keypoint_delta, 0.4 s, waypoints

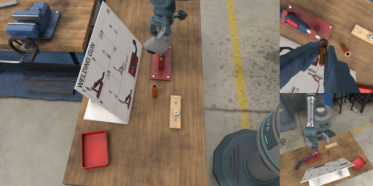R 45 717 604, 0 100 -1, 6 -1 -100, 14. Base. Camera 928, -5 87 49, 100 6 0

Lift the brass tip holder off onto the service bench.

R505498504478501481522501516
